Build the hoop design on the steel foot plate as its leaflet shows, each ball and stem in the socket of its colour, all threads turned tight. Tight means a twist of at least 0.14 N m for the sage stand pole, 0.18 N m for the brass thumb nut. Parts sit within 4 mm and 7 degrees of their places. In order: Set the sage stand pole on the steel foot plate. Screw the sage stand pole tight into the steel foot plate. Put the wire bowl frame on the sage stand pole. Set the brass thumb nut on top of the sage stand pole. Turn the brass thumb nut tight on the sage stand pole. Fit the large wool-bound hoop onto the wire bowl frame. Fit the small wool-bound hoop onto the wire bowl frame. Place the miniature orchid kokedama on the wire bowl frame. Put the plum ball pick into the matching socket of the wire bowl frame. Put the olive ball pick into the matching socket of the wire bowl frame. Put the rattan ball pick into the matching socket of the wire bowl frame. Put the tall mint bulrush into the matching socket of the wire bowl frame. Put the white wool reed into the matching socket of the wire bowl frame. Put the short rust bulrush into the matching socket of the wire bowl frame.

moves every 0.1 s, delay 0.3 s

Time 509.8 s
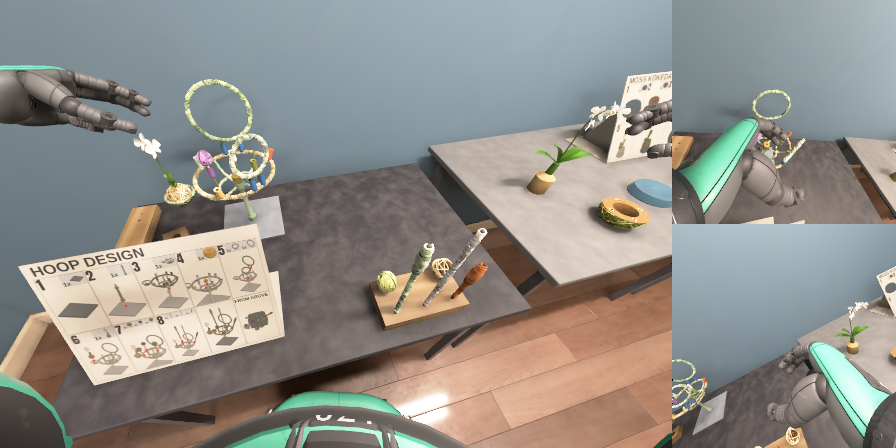C548 R604540322422553533539500592053t515513624i524581625m507581625r490540566l479539559e614584237 L430543344580556523533492406075t515498624i524408625m506408625r490460566l479461560e393578252 E503545

L548521517498499502500
L548524512499500503500
L547527508500502503500
L547528504501502503500
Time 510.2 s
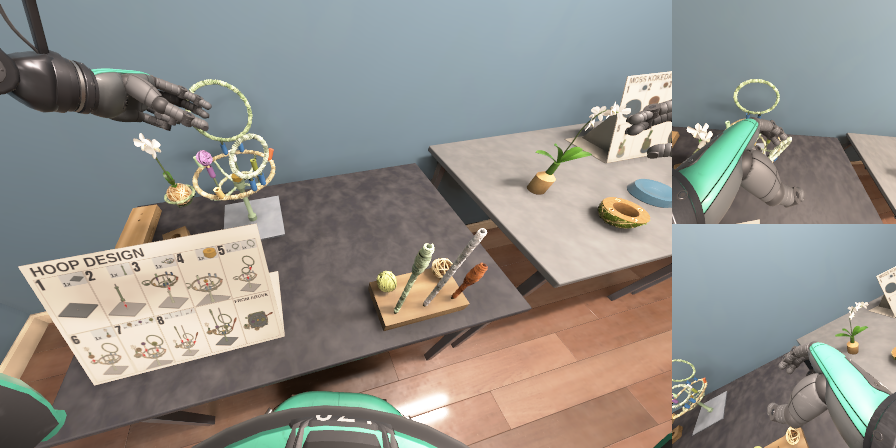C548 R604540322422553533539500592053t515513624i524581625m507581625r490540566l479539559e614584237 L449549355577560521536486408075t515498624i524408625m506408625r490460566l479461560e394574262 E503545

L546530499501503503500
L544531495501504503500
L543532492502504503500
L541533490502504503500
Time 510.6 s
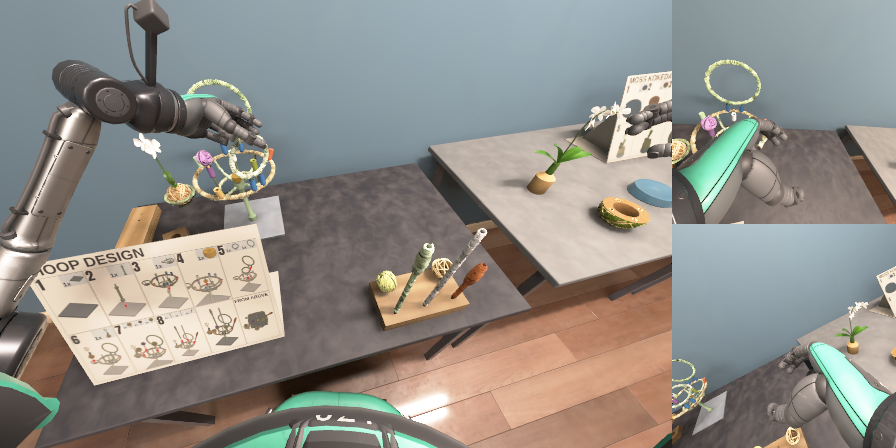C548 R604540322422553533539500592053t515513624i524581625m507581625r490540566l479539559e614584237 L468561359575563519535487407075t515498624i524408625m506408625r490460566l479461560e401578268 E503545

L539535487502505503500
L537536484502506502500
L535537481502507502500
L532538480502507502500
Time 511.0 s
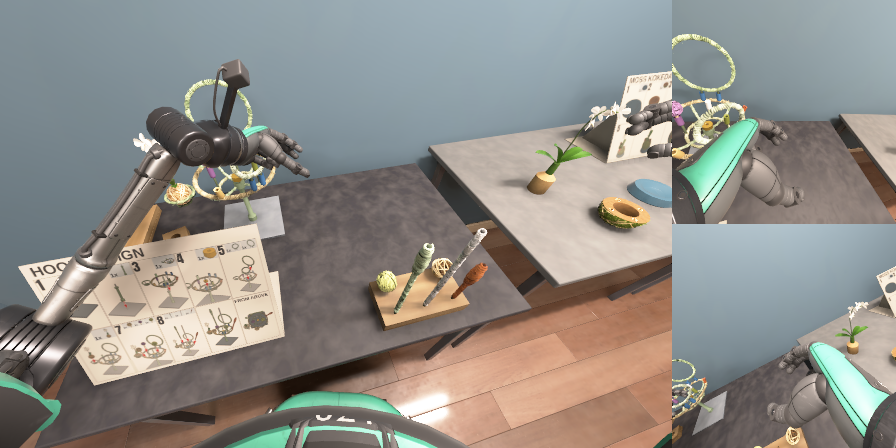C548 R604540322422553533539500592053t515513624i524581625m507581625r490540566l479539559e614584237 L487575356573566516529491405075t515498624i524408625m506408625r490460566l479461560e409584269 E503545

L530539478502507502500
L528539476502507502500
L526539475502507501500
L525540474502508501500
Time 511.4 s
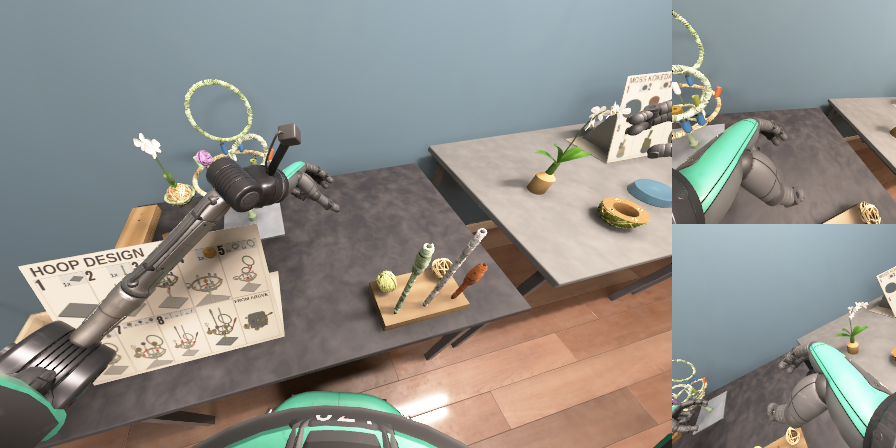C548 R604540322422553533539500592053t515513624i524581625m507581625r490540566l479539559e614584237 L502591348572568511520494402075t515498624i524408625m506408625r490460566l479461560e414591265 E503545

L524539475501508501500
L522537477501507501500
L520534481501505501500
L518531485501504501500e508506492
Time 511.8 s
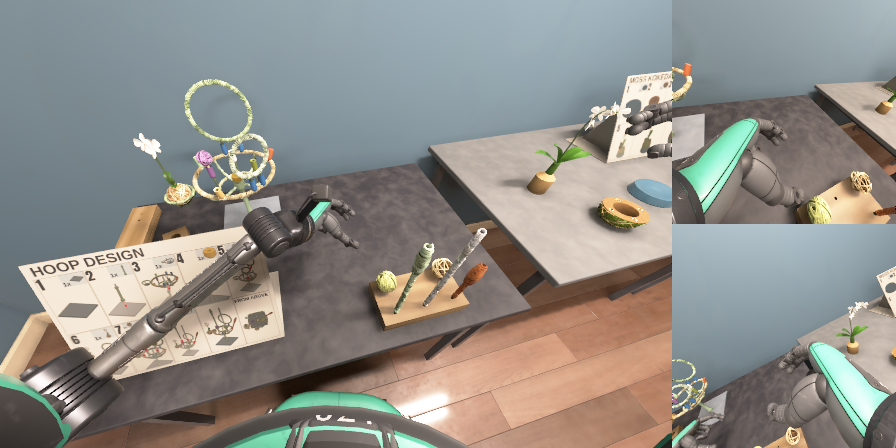C548 R604540322422553533539500592053t515513624i524581625m507581625r490540566l479539559e614584237 L513608337571570505509498400075t515498624i524408625m506408625r490460566l479461560e417596258 E503545

L516526489501503500500e508505496
L513522493501502500500
L510517496500501500500
L507512498
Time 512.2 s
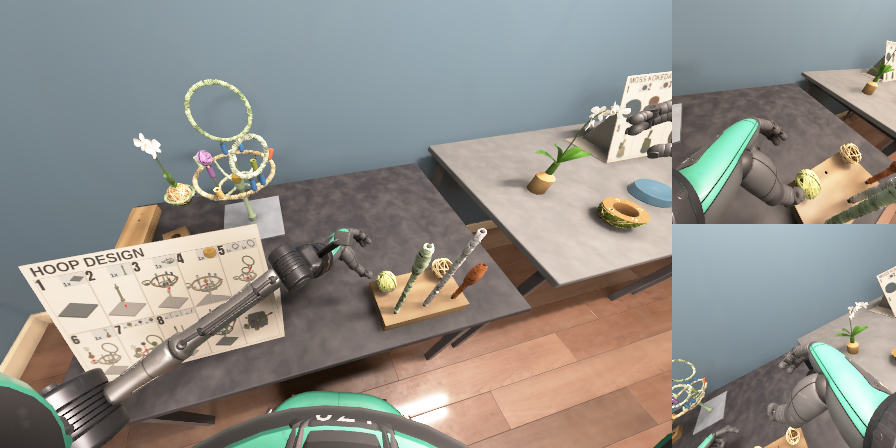C548 R604540322422553533539500592053t515513624i524581625m507581625r490540566l479539559e614584237 L522623329570571500500499400075t515498624i524408625m506408625r490460566l479461560e421600253 E503545

L504507499
hold
hold
hold
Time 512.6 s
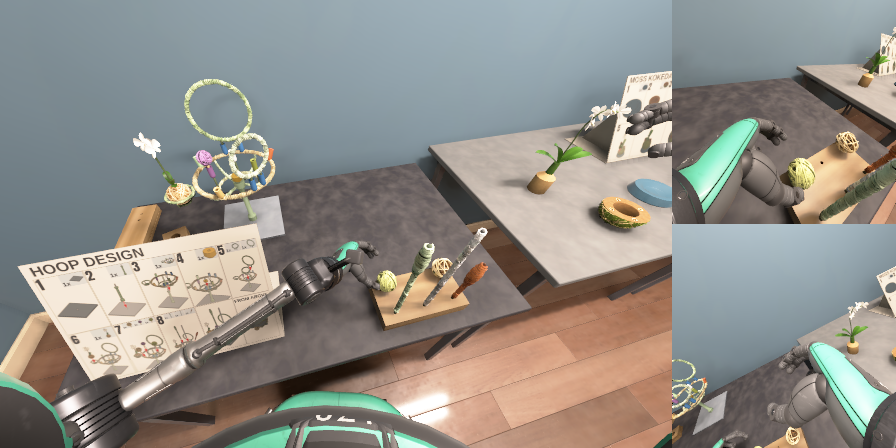C548 R604540321422553533539500592053t515513624i524581625m507581625r490540566l479539559e614584237 L527631327571571498498500400075t515498624i524408625m506408625r490460566l479461560e424601252 E503545

L503504499t500499500i500502500m500501500
L506510497t500494500i500504500m500503500l500500499
L511514496t500497500l500501500
L514515498t500496500i500503500
L514515499t500490500i500506500m500506500r500500498l501500499
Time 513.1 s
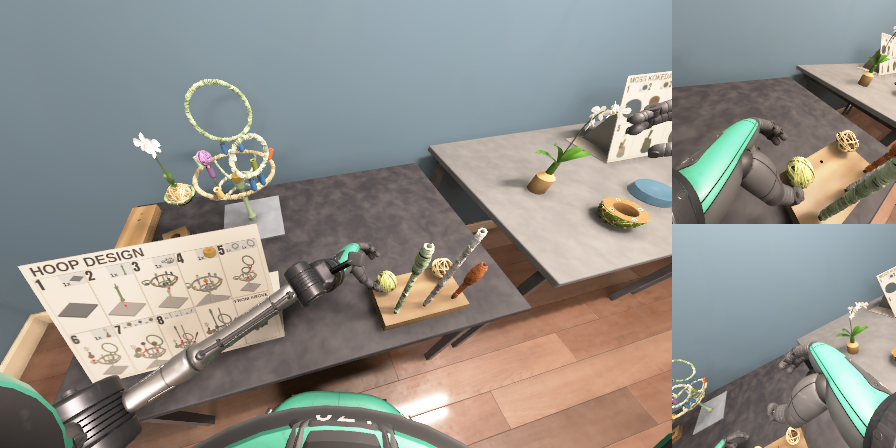C548 R604540321422553533539500592053t515513624i524581625m507581625r490540566l479539559e614584237 L528632326570571499498500400074t515498624i524409625m506408625r490460566l479461560e425602251 E503545

L512513499t500499500i500501500m500502500r500500501l501500500
L509510499t500502500i500499500r500500501
L507507499t500505500l500500501
hold
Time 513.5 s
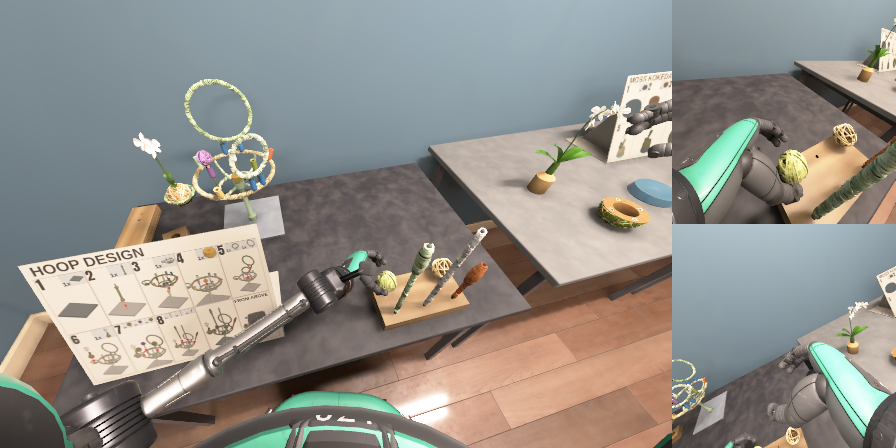C548 R604540321422553533539500592053t515513624i524581625m507581625r490540566l479539559e614584237 L533639325571571498498500400064t515492624i524414625m506412625r490460565l478461559e431604250 E503545

hold
hold
Lt500494500i500507500m500506500
Lt500489500i500512500m500511500
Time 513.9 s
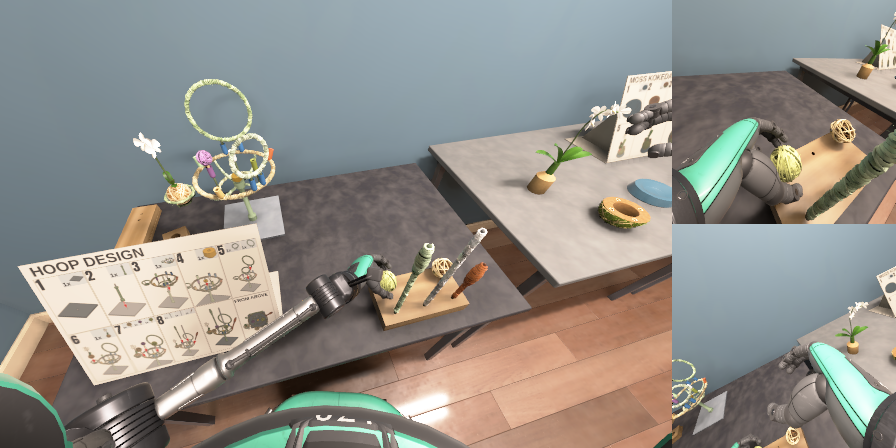C548 R604540321422553533539500592053t515513624i524581625m507581625r490540566l479539559e614584237 L536642325571571498498500400065t515493624i524413625m506413625r490460566l479461560e434605250 E503545

Lt500496500i500503500m500502500r500500499
Lt501488499i499505500m500505499r500499498l500500498
Lt501480497i499508499m500508498r500500497l501500497
Lt502475496i499512499m500512498r500500497
Lt501478496m500512498r500500497l501499497
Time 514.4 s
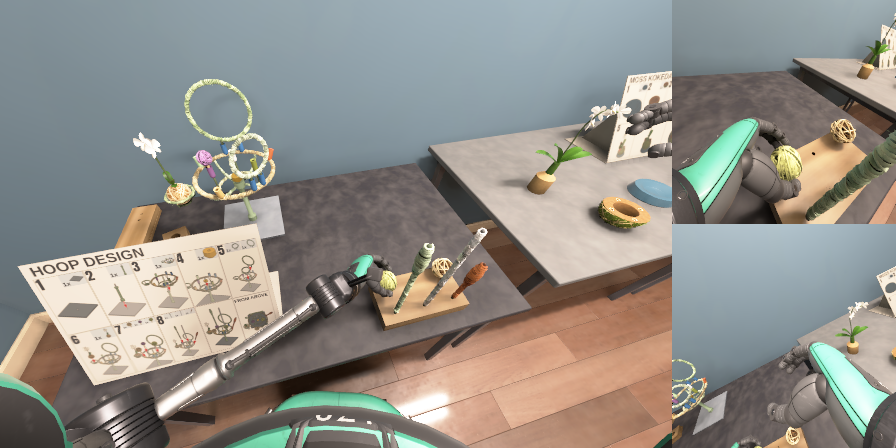C548 R604540321422553533539500592053t515513624i524581625m507581625r490540566l479539559e614584237 L536642325571571499498500400051t515487625i524421625m506420625r490460566l479461560e434605250 E503545

Lt501477495i499513498m500514497r500500497
Lt501477495i499513498m500515497r500500497l501500498
Lt501479495m500513497r500500497l500500498
Lt500482496i500509499m500510498l500500498
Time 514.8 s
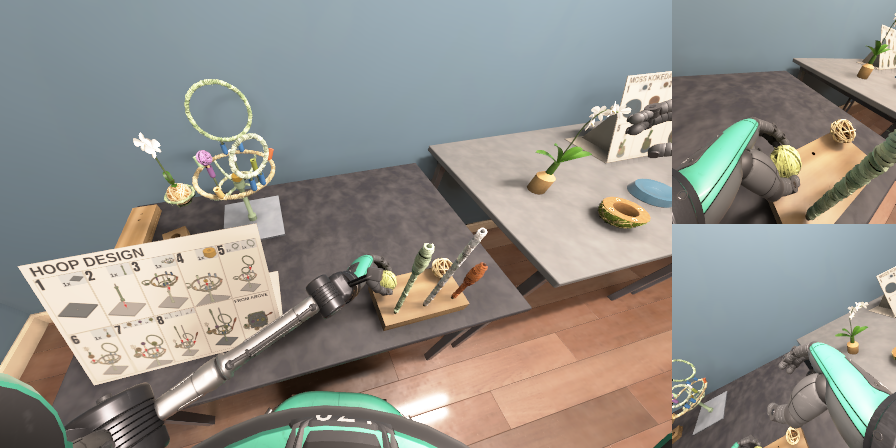C548 R604540321422553533539500592053t515513624i524581625m507581625r490540566l479539559e614584237 L536642325571571499498500400045t516482624i523423625m506421625r490460563l479461557e434605250 E503545

L500495500t500488498i500504499m500506499r500499497l500500498
L500486500t500493499i500502500m499503500l500499498
L499476501t500497500i500501500m499502500r500499498
L498468502t500499500i500499500m500501500r500499499e494496508
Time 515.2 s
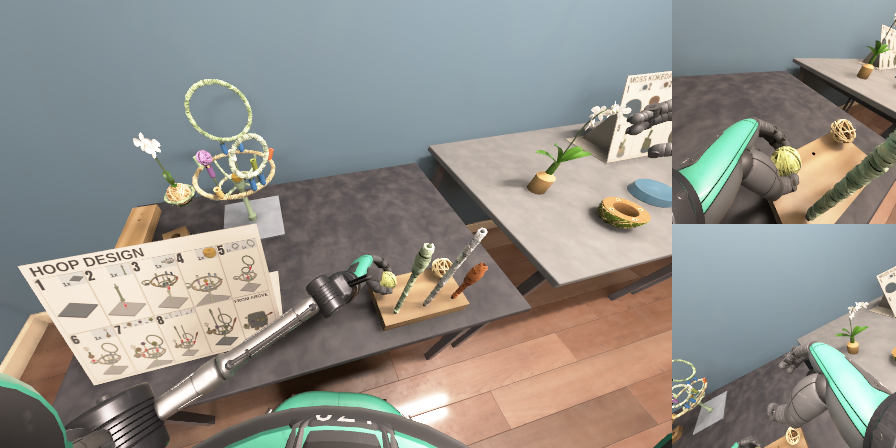C548 R604540321422553533539500592053t515513624i524581625m507581625r490540566l479539559e614584237 L536642325571571499498500400039t516479624i523427625m507425625r490460559l479460554e434605250 E503545

L493461505500499500500t500501500r500499500l500499501e492495511
L485455511500497500500t500501500i500499500r500499502l500500502e490493513
L479453516500496500500t500499500i500502500m500503500r500500503l501501503
L477452518500497500500i500501500m500502500r500501504l501501503
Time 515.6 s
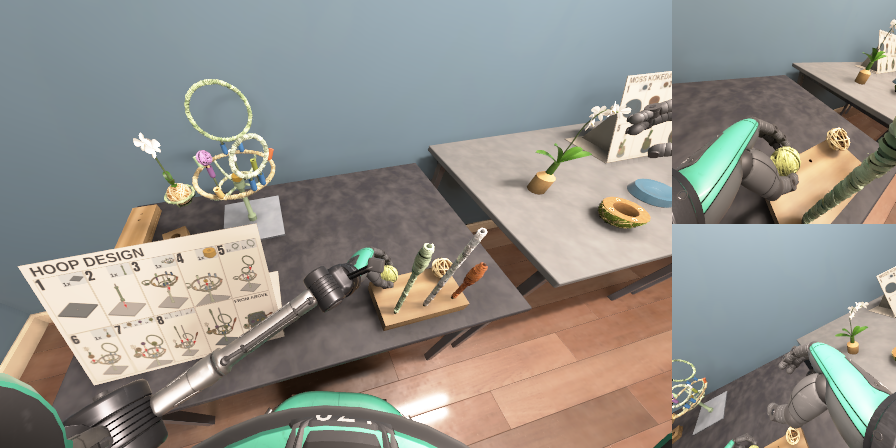C548 R604540322422553533539500592053t515513624i524581625m507581625r490540566l479539559e614584237 L535633326570571499499500400039t515479624i523426625m506424625r490459557l478459552e433604251 E503545

L477453518500497500500
L477451518500496500500t500499500r500501503l500500502
L477452517500496500500
L477452517500496500500r500500502l500501502e493487523
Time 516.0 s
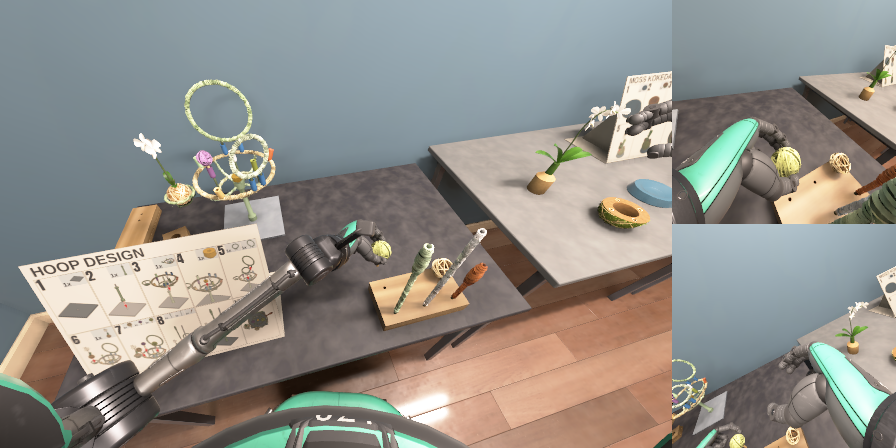C548 R604540322422553533539500592053t515513624i524581625m507581625r490540566l479539559e614584237 L528613332570571502504500400040t515481624i524427625m507425625r490459560l479460555e428601257 E503545

L477452518500496500500e494485525
L477452518500496500500
L477452518500496500500r500500501
L477452518500496500500
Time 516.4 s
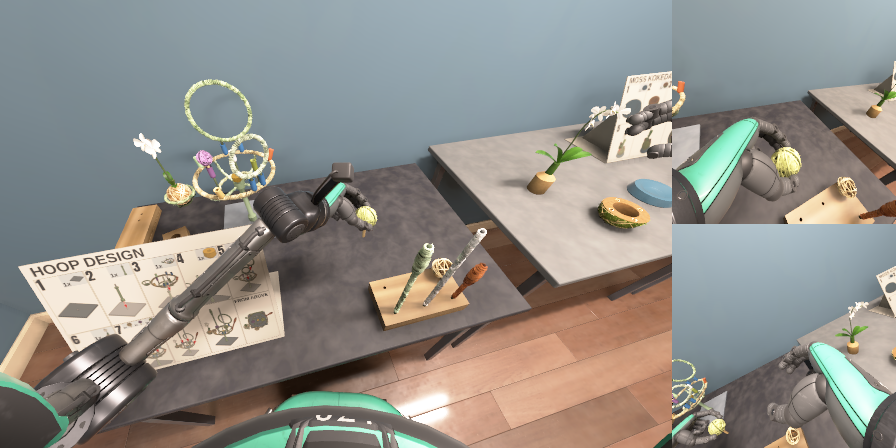C548 R604540322422553533539500592053t515513624i524581625m507581625r490540566l479539559e614584237 L518593339570571507510500400041t515481624i524427625m507425626r490460563l479460557e425596265 E503545

L476453518500496500500
L474455520500496500500
L471458522500496501500
L468462525500495501500l500500501
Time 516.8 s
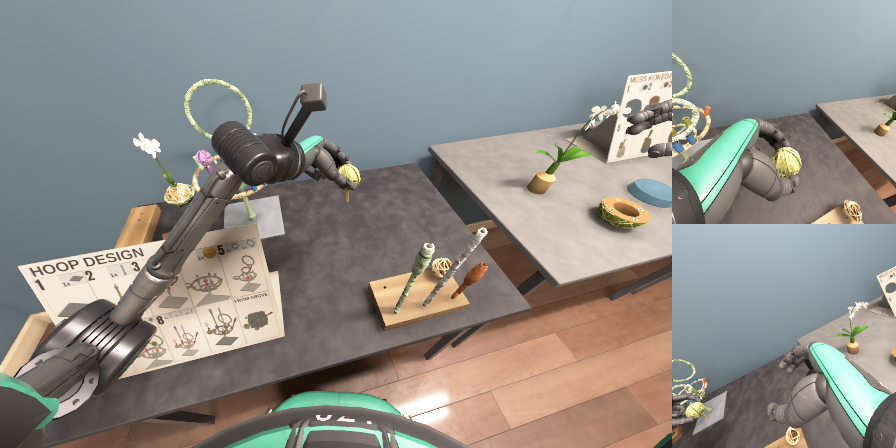C548 R604540321422553533539500592053t515513624i524581625m507581625r490540566l479539559e614584237 L508572347570571511516500401041t515482624i524427625m507425626r490460564l479461558e424590275 E503545

L464468527500494500500
L461475530500494500500
L459482532500494500500
L458488533500494500500
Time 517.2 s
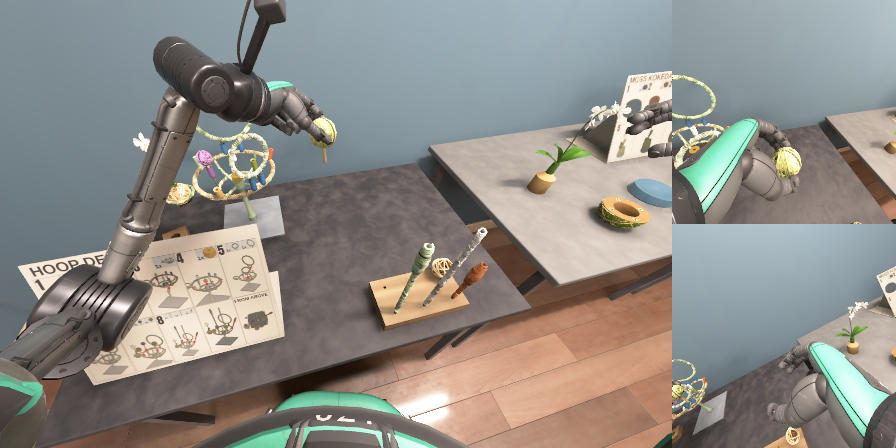C548 R604540321422553533539500592053t515513624i524581625m507581625r490540566l479539559e614584237 L496554357568571516523500403041t515482624i524427625m507425626r490460564l479461558e423580284 E503545

L457493533501493500500e488487502
L456497534501493500500
L456501534501493500500
L457504534500493500500
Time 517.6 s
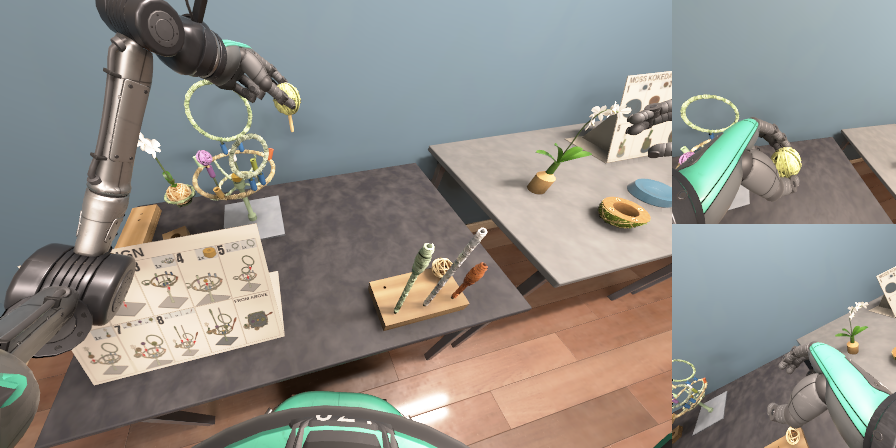C548 R604540321422553533539500592053t515513624i524581625m507581625r490540566l479539559e614584237 L478546370567571521531499405041t515482624i524427625m507425626r490459564l478461559e420573288 E503545

L458509533500493500500
L459516532501493500500
L467528525501492500500
L479539516500493500500
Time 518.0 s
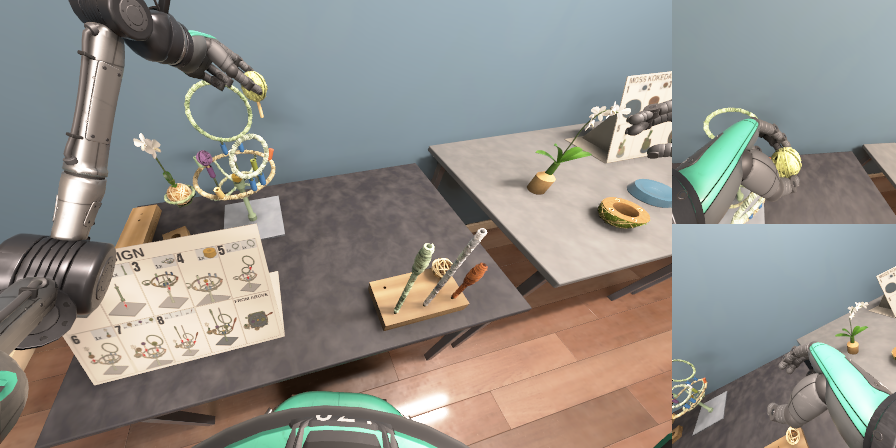C548 R604540322422553533539500592053t515513624i524581625m507581625r490540566l479539559e614584237 L459546385565571528540500408041t515482624i524427625m507425626r490459564l478461559e416569289 E503545

L490545507500494501500
L497544502
L500538500501497500500
L501532500
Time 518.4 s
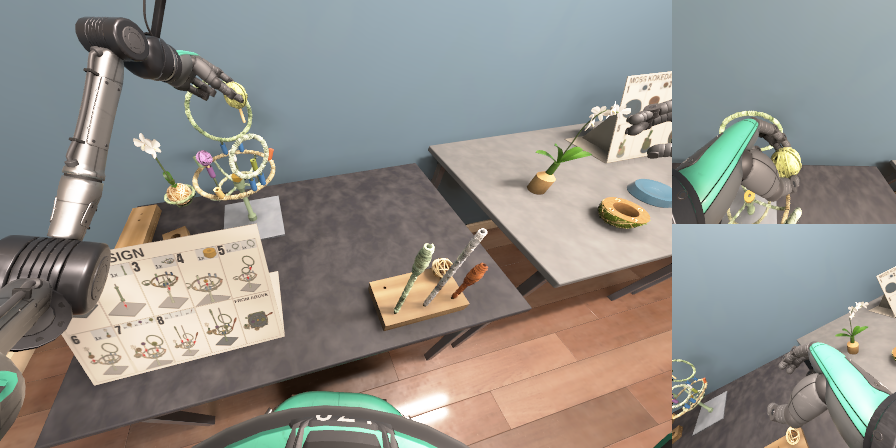C548 R604540322422553533539500592053t515513624i524581625m507581625r490540566l479539559e614584237 L445557396562571534548500412041t515482624i524426625m507425626r490459564l478461559e415570288 E503545

L501525499
L501519499
L500512500
hold
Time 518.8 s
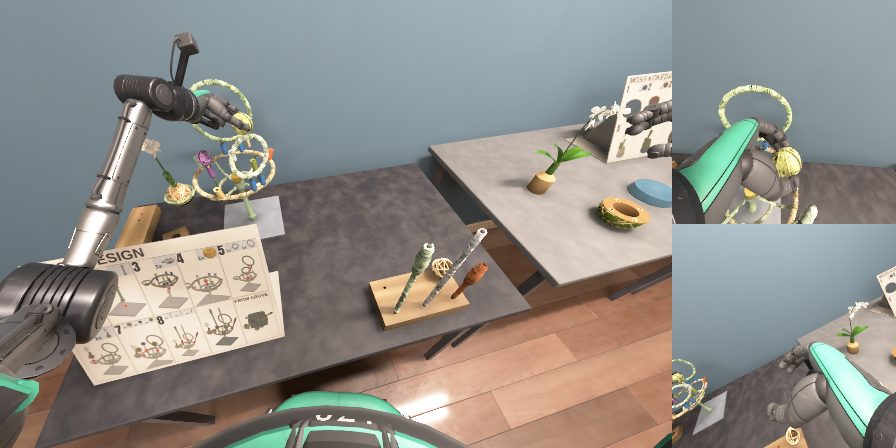C548 R604540322422553533539500592053t515513624i524581625m507581625r490540566l479539559e614584237 L444573397560571537552500415041t515482624i524426625m507425626r490459564l478461559e415578282 E503545

hold
hold
hold
hold
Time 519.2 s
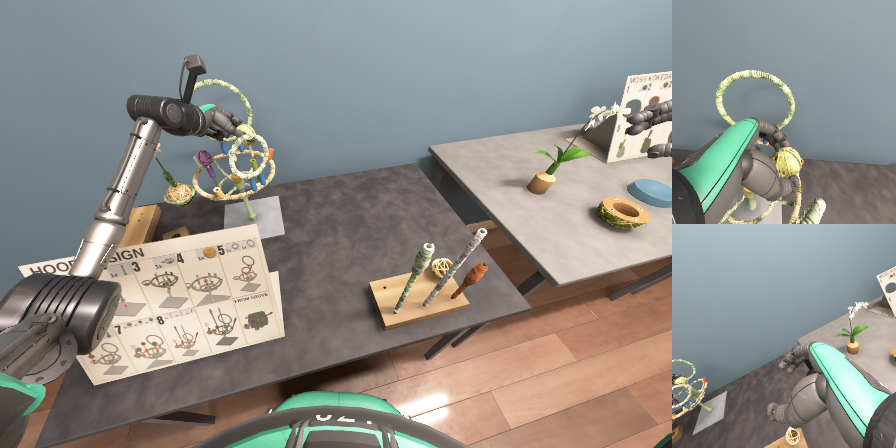C548 R604540322422553533539500592053t515513624i524581625m507581625r490540566l479539559e614584237 L444579397560571537552500415041t515482624i524426625m507424626r490459564l478461559e416580280 E503545

L501499500
hold
hold
L500500500
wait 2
L499502500499500500500
L498504501
L498505501499500501500
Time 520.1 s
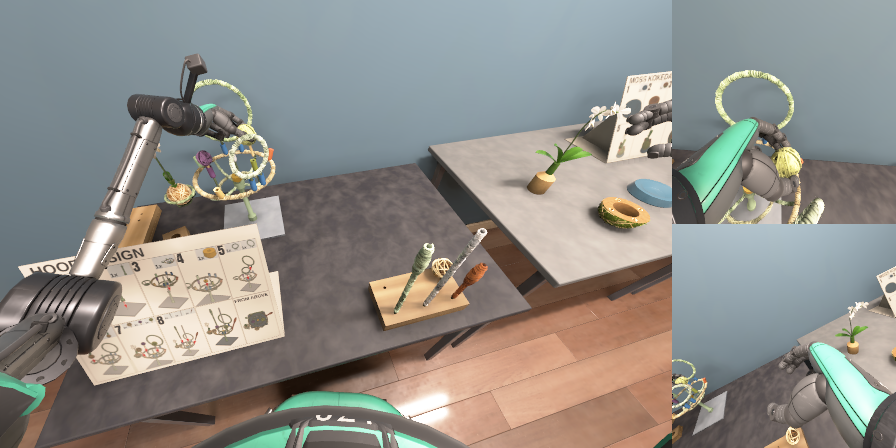C548 R604540322422553533539500592053t515513624i524581625m507581625r490540566l479539559e614584237 L445579397560571537552501415041t515482624i524426625m507424626r490459564l478461559e416580280 E503545

L498505501499500501500
L498505501499500501500
L499505501
L500505500
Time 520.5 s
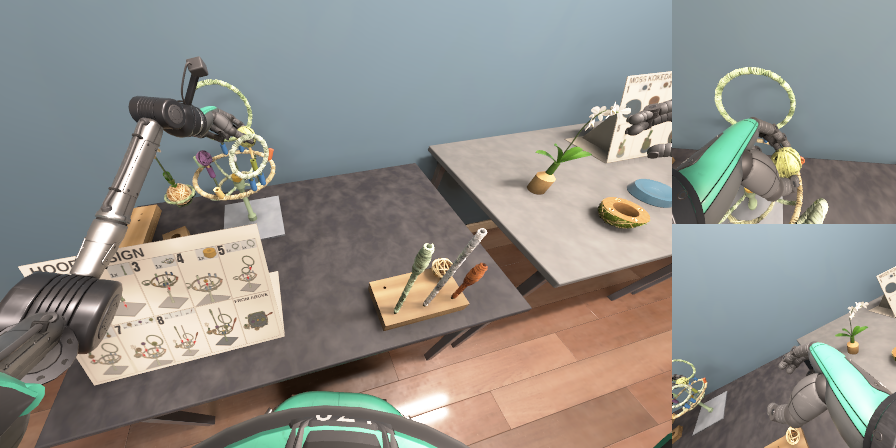C548 R604540322422553533539500592053t515513624i524581625m507581625r490540566l479539559e614584237 L444581397560572536552500415041t515482624i524426625m507424626r490459564l478461559e416580281 E503545

L500505500
L499505500
L499506500
L500506499
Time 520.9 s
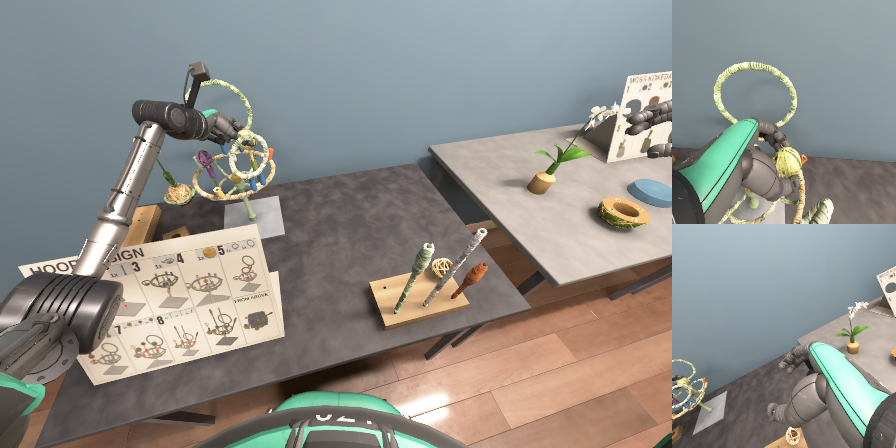C548 R604540322422553533539500592053t515513624i524581625m507581625r490540566l479539559e614584237 L444583397559572535552499415041t515482624i524426625m507424626r490459564l478461559e416580281 E503545

L500505499
L500505500
L500505500
L500505500
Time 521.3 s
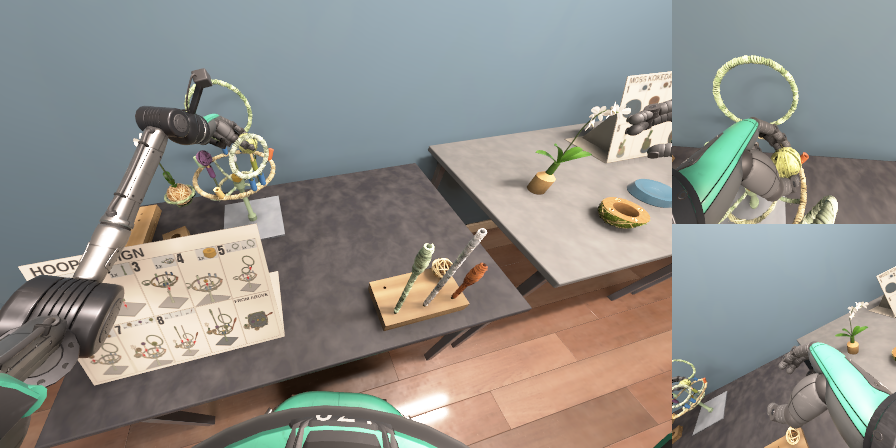C548 R604540322422553533539500592053t515513624i524581625m507581625r490540566l479539559e614584237 L444585397559572535552499415041t515482624i524426625m507424626r490459564l478461559e416581280 E503545

L500505500e497499499
L500506500
L500505500
hold
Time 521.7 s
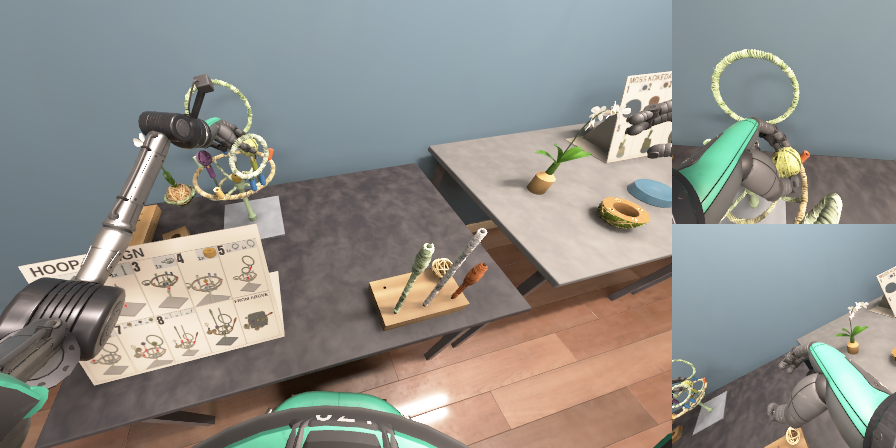C548 R604540322422553533539500592053t515513624i524581625m507581625r490540566l479539559e614584237 L444588398559572535552499415041t515482624i524426625m507424626r490459564l478461559e416581279 E503545

L500501500
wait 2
L500500500499500500500t500499500m500501500
hold
L500500500t500501500i500499500m500499500
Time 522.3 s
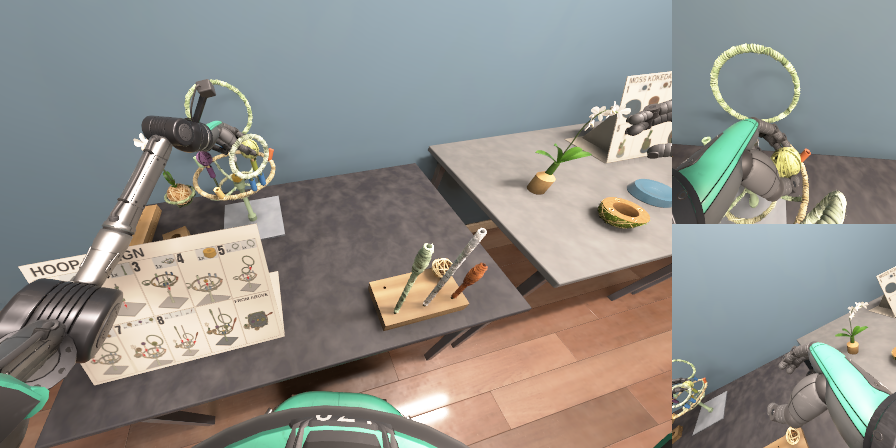C548 R604540322422553533539500592053t515513624i524581625m507581625r490540566l479539559e614584237 L444589398559572536552499415041t515482624i524426625m507425626r490459564l478461559e416581279 E503545

Lt500501500i500498500m500498500
Lt500502500i500497500m500498500
Lt500503500i500497500m500497500
Lt500506500i500494500m500495500
Lt500510500i500489500m500490500r500500501
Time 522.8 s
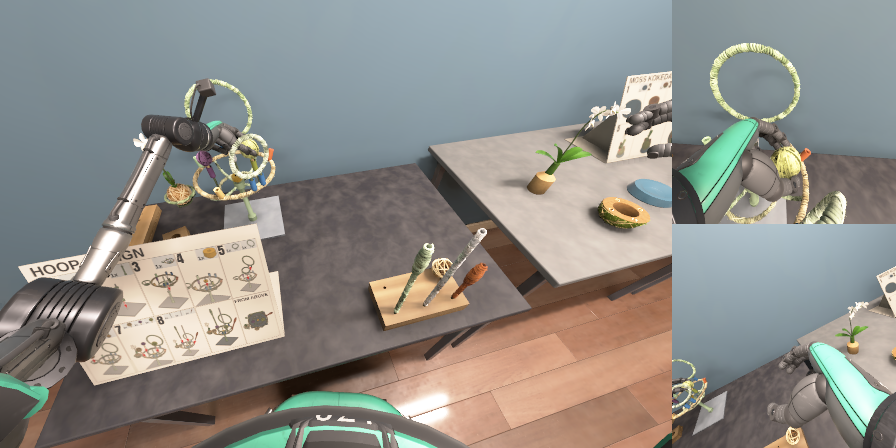C548 R604540322422553533539500592053t515513624i524581625m507581625r490540566l479539559e614584237 L444590398559573535552499415044t516483625i524425625m507423626r490459564l478461559e416581279 E503545

Lt499513500i500486501m500487500l500500501
hold
Li500494500r500500501
hold
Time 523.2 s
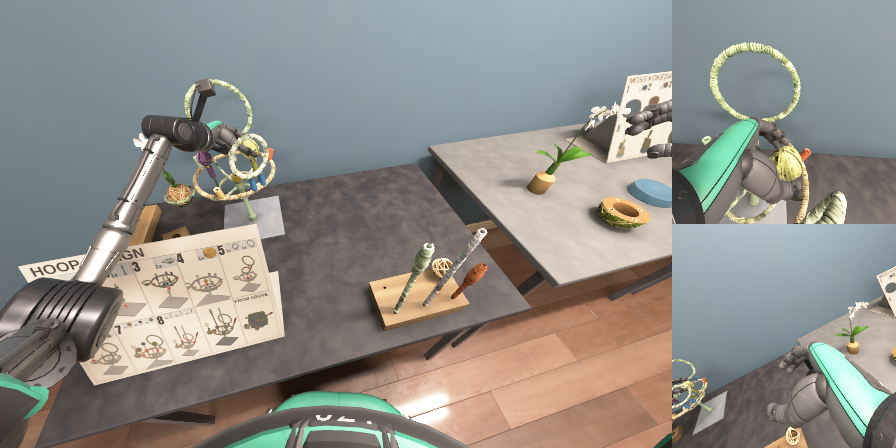C548 R604540322422553533539500592053t515513624i524581625m507581625r490540566l479539559e614584237 L444590397559573535552499415060t516491625i524416625m507415626r490460565l478461559e416581279 E503545

hold
hold
L500499499
hold
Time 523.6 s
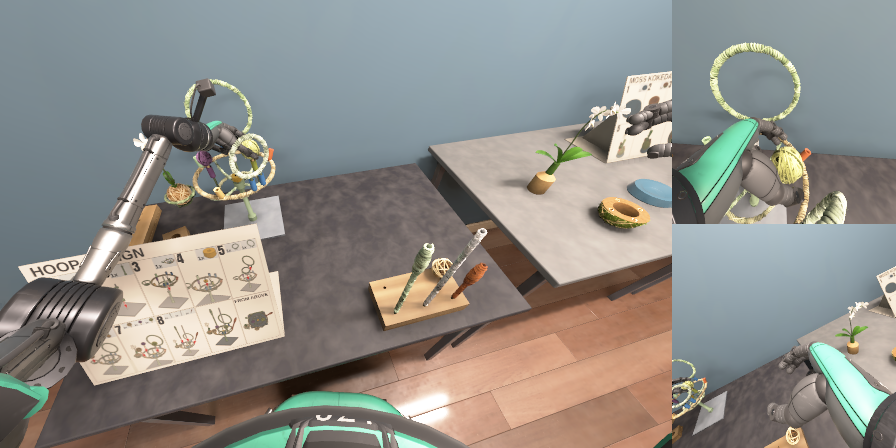C548 R604540322422553533539500592053t515513624i524581625m507581625r490540566l479539559e614584237 L443590398559573535552499415076t515499625i524408626m507408626r490460566l478461560e416581279 E503545

L499499500
L499499500
hold
L500499500
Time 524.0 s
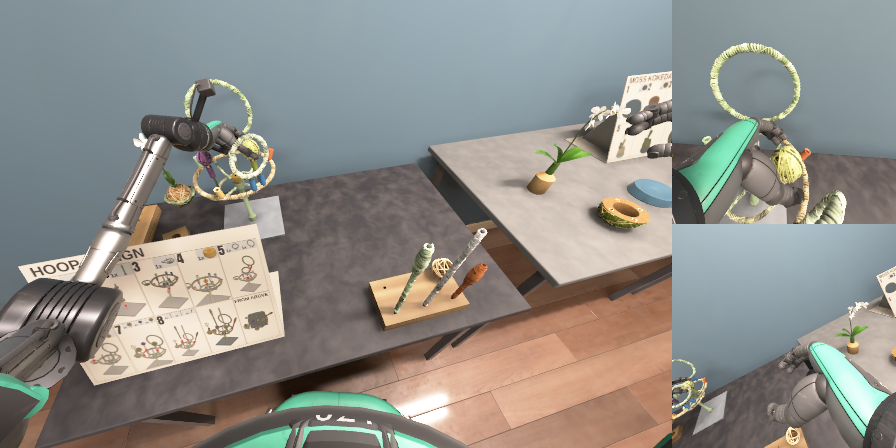C548 R604540322422553533539500592053t515513624i524581625m507581625r490540566l479539559e614584237 L443589397559573535552499415076t515499625i524408625m507408626r490460566l478461560e416581279 E503545

L499497499
L497492498
L495486497
L491477495
L490468493
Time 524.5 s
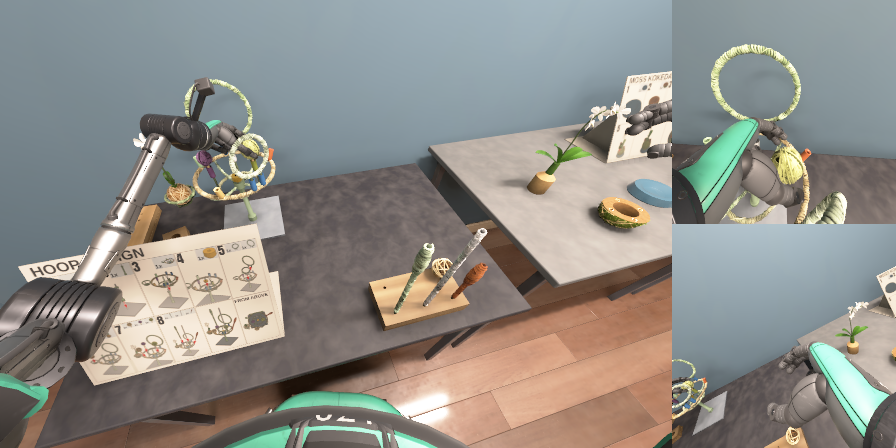C548 R604540322422553533539500592053t515513624i524581625m507581625r490540566l479539559e614584237 L443589397559573535552499415076t515499625i524408625m507408626r490460566l478461560e415581279 E503545

L497459491500501500500
L507454491501503500500
L517452492501505499500
L525453492500505499500
